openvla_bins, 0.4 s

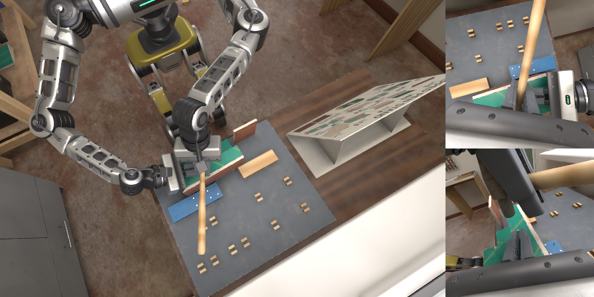R -62 59 712, 88 -14 45, 31 89 -33, 5. L -53 64 640, 7 65 76, -100 3 7, 12. Base. Camera 806, -6 -34 -94

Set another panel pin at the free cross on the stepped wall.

126 130 130 128 128 128 1 128 128 128 128 128 128 0 128 128 128
